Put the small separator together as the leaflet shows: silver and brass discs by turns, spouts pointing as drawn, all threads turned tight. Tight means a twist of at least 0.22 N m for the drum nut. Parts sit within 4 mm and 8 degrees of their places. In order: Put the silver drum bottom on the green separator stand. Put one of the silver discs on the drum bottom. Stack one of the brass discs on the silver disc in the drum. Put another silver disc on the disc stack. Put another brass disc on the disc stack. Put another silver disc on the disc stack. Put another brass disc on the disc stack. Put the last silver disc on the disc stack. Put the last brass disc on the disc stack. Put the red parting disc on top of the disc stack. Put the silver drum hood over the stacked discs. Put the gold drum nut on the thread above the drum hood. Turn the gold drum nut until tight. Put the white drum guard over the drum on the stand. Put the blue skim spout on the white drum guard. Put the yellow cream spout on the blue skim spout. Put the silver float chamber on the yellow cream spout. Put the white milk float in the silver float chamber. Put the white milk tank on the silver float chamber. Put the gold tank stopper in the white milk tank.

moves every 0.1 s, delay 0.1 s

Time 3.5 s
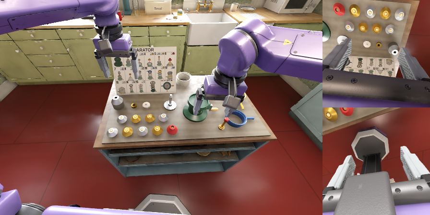C549 R539585319500600500600500494094e605527267 L463570349500600500400500506094e414518280

hold
B500500496
B500500487
B500500474
L502500500 B500500461
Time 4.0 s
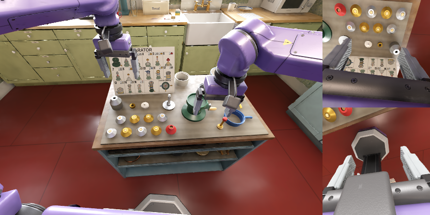C549 R539585319500600500600500494094e605527268 L463570349500600500400500506094e414518280

R502500499 B500500449
R502500499 B500500440
L502499500 B500500432
B500500427
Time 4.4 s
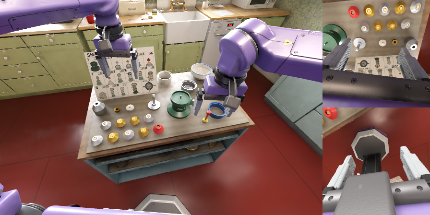C549 R539585319500600500600500494094e604527269 L463570349500600500400500506094e413518278

B500500423
R501500500 B500500422
B500500422
B500500426
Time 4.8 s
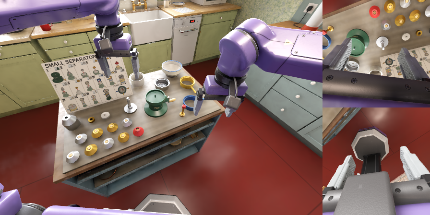C549 R539585319500600500600500494094e603527269 L463570349500600500400500506094e413518278

B500500432
B500500439
B500500448
B500500460
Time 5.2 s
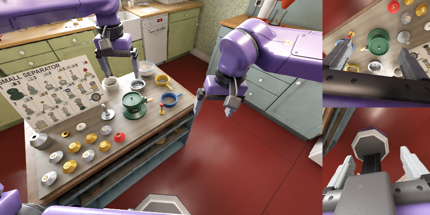C549 R539585319500600500600500494094e604527269 L463570349500600500400500506094e413518279

B500500472
R498500500 L498500500 B500500485
L497500499 B504500495
B515500501
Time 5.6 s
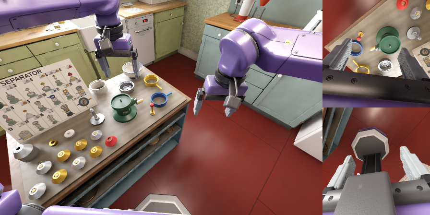C549 R539585319500600500600500494094e605527267 L463570349500600500400500506094e414518281

L498501501 B530500501
B544500501
B553500500
R500501504 B557500500
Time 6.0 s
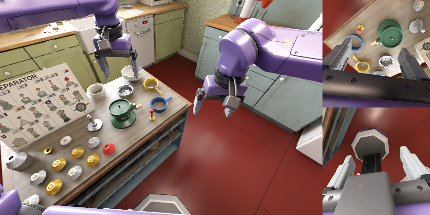C549 R539585319500600500600500494094e605527264 L463570349500600500400500506094e414518278

B555500500
B547500500
B534500500
R500499497 B519500500
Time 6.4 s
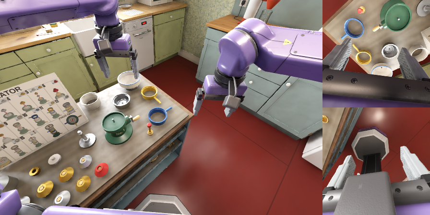C549 R539585319500600500600500494094e605527264 L462570348500600500400500506094e414518277

B506500503
B501500511
B502500525
B504500539
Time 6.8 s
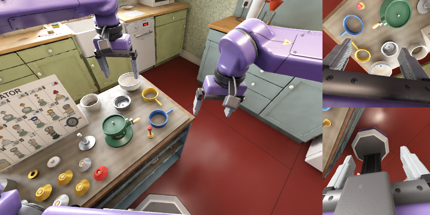C549 R539585319500600500600500494094e605527266 L462570349500600500400500506094e414518282

R498501504 L498502503 B506500551
B507500560
L498500499 B507500568
B508501574
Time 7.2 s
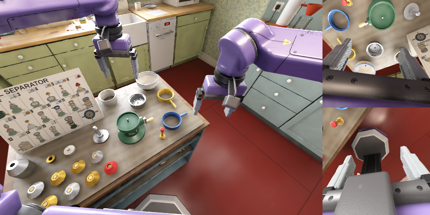C549 R539585319500600500600500494094e605527263 L462570348500600500400500506094e415518281

B508501577
R499500501 B508501577
B508501574
L500499499 B508501571
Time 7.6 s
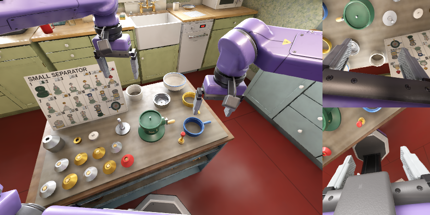C549 R539585319500600500600500494094e606527263 L462570349500600500400500506094e415518282

B507500564
B506500555
R501500499 B505500545
B504500533
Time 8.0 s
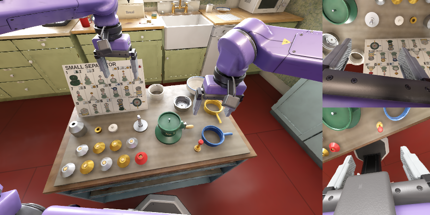C549 R539585319500600500600500494094e605527265 L462570349500600500400500506094e415518281

B502500520
R502500499 L502500500
hold
hold
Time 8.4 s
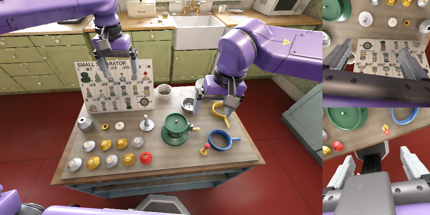C549 R539585319500600500600500494094e605527267 L462570349500600500400500506094e414518280

hold
L500500500
hold
hold
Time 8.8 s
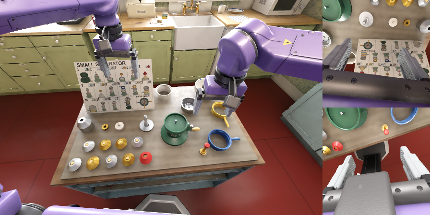C549 R539585319500600500600500494094e605527267 L463570349500600500400500506094e414518280

hold
R488507507500500500460 L490499494498504500500
R474515515500501500460 L478498488495508500500
R458523524500501500463 L467497483493513501500
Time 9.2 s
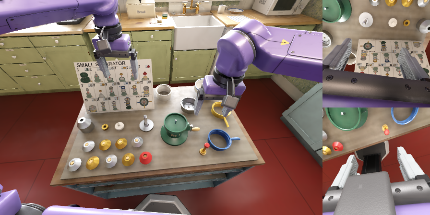C549 R537586320500600500600500494067e604527267 L461570348500600499400500508094e413518280

R447528529500502500500 L461497480491516502500
R442531531500503500500 L460497479490518502500
R441533532 L461496478489519503500e479507493
R441534533501503501500 L461496478489519504500
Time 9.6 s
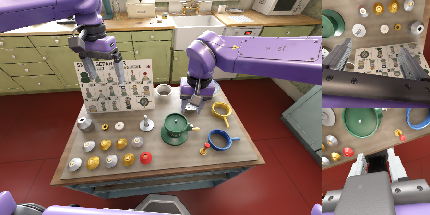C549 R522595329501600499600499492046e592527279 L450569342498600490403500524094e407519277

R440534533501503501500 L460496478489520504500
R440534534501503501500 L459496479489519505500
R440534533 L460496479490519505500
R440535533501502501500 L463497481492515505500
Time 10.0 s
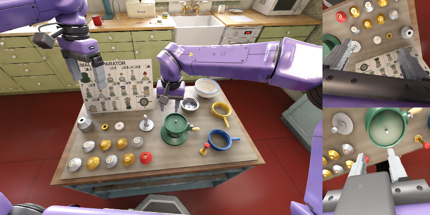C549 R504605339501600499599499489046e574532292 L438568335490598480410500544094e401521274

R441537532501503501500 L469498483494511504500
R443539532 L479499489
R447541530501503501500 L488499494498503501500
R457540524
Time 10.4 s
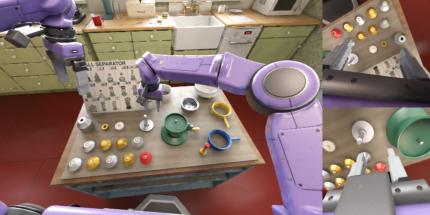C549 R486617349501600499599499486046e554543301 L428567330484596476416500554094e397521270

R469536517
R482525510
R492514505
hold
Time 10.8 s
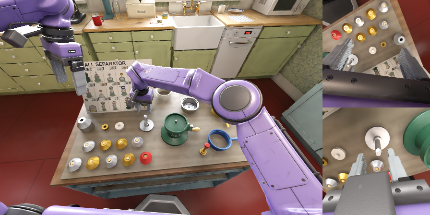C549 R476627354500600499599500484046e540555303 L428567330484596476416500555094e397521269

hold
hold
hold
R501506496
R503512493e504498501
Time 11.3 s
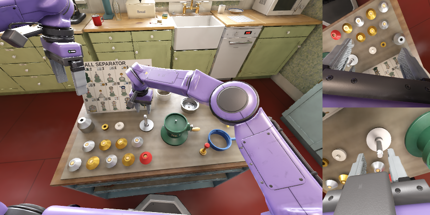C549 R475628355500600500599500484046e539556303 L428567330484596476416500555094e397521270

R504521491
R504527492
R503531494
R502532497
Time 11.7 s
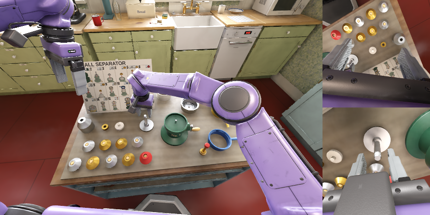C549 R476634352500600500599500484046e541557303 L428567330484596476416500555094e397521270

R501528499
R500522499
R500514499
R500507500
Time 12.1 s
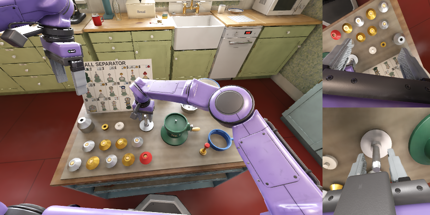C549 R477643352500600500599500484046e541561304 L428567330484596476416500555094e397521269

hold
R500501500500500500460
R500500500500500500460
R500500500500500500460
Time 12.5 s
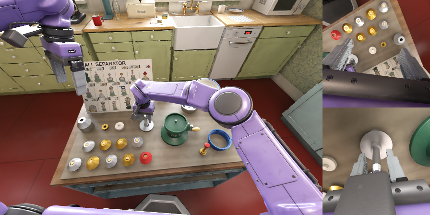C549 R477644352500600500599500484025e541562305 L428567330484596476416500555094e397521270

hold
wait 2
R501486500
R501471500
R504452499
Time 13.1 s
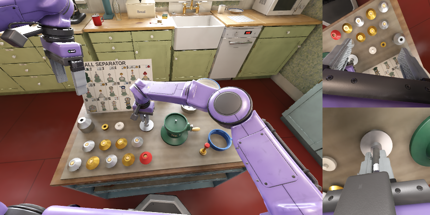C549 R477644352500600500599500485016e541562304 L428567330484596476416500555094e397521269

R507440498
R514435496
R522436495
R532442492e533459489
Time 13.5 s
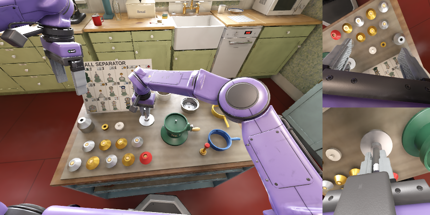C549 R479628352500600500599500484016e544553303 L428567330484596475416500555094e397521269

R542449490e541461487
R552459488e549465485
R558469487e554471484
R562480486
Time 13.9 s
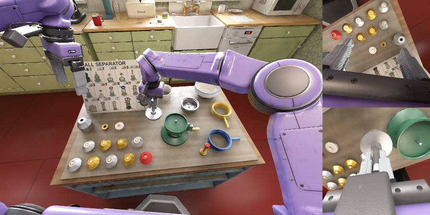C549 R490611349500600501599500485016e557541299 L428567330484596475416500555094e397521269

R561489486
R551501488
R537509491
R522511495
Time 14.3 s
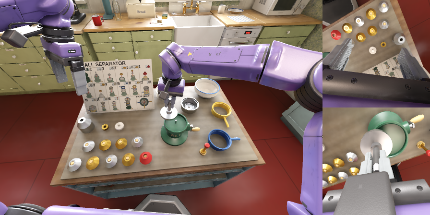C549 R509607345499600501599501484016e574535294 L428567330484596475416500555094e396521270

hold
hold
hold
L500500499
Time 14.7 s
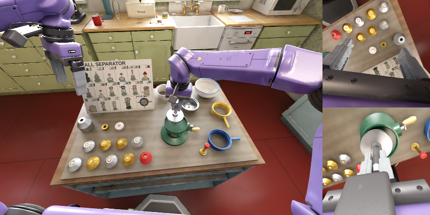C549 R514610344500600500599500484016e578536293 L428567330484596475416500555094e396521269

hold
R500499498
R502504494
R503509490
R503517490
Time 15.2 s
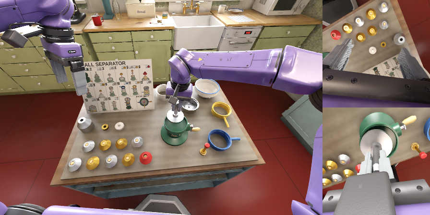C549 R514611343500600500599500484016e579536293 L428567330484596475416500555094e396521269

R503523492
R502525495
R501529496
R501529498
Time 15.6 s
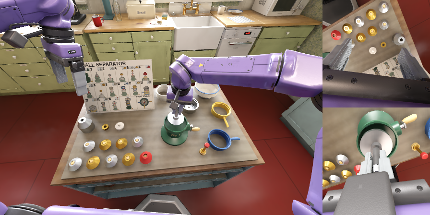C549 R515614342500600502599501484016e581537295 L428567330484596476416500555094e396521271

hold
hold
hold
hold
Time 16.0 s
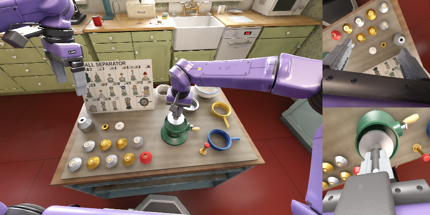C549 R515617342500600502599501484016e581538295 L428567330484596476416500555094e396521270

hold
R501504499
R501493499
R501484499
R501477499
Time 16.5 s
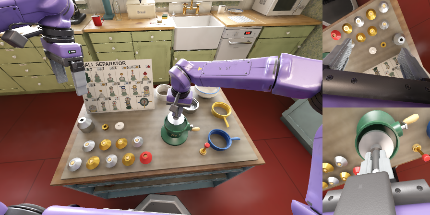C549 R515617341500600501599500485016e581538294 L428567330484596476416500555094e397521270

R500478499
hold
hold
hold
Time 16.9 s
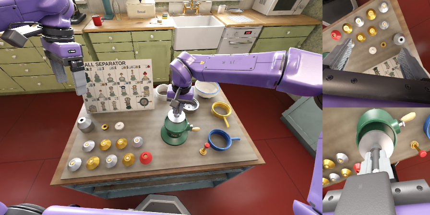C549 R515611341500600500599500484016e581536293 L428567330484596476416500555094e396521270

hold
hold
hold
hold
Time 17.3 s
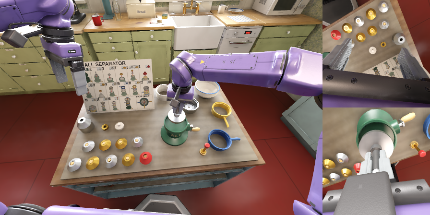C549 R515611341500600500599500484016e581536293 L428567330484596475416500555094e396521269

R500507498
R500516496
R500525495e499506504
R500528497
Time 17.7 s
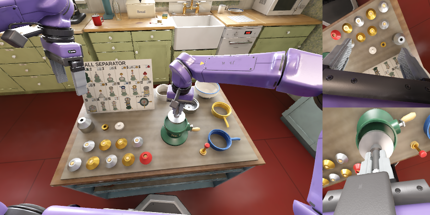C549 R515613341500600500599500485016e581536293 L428567330484596476416500555094e396521269

R500527498
R500522499
R500514499
R500507499
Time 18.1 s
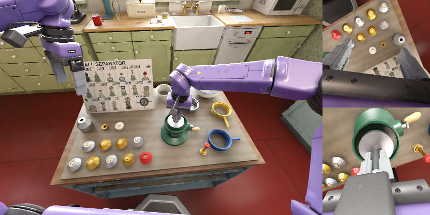C549 R515622340500600500599500485016e581539295 L428567330484596476416500555094e396521269

hold
hold
hold
hold
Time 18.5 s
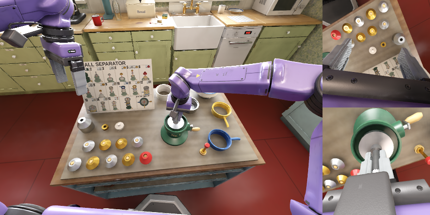C549 R515623340500600500599500484016e580539295 L428567330484596476416500555094e397521269

R500501500500500500524
hold
hold
hold
hold
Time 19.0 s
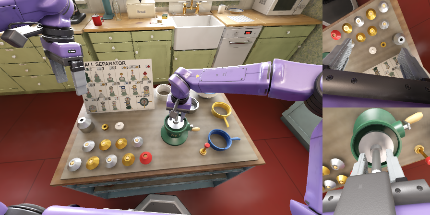C549 R515624340500600500599500484040e580539295 L428567330484596476416500555094e396521269

hold
R501483500 L508514499501500500481e493508505
R501466500 L517529498502501499500e489514510
R502446500500501500500 L526547496503502498500e484521514
R506438498499503500500 L532557496505502496500
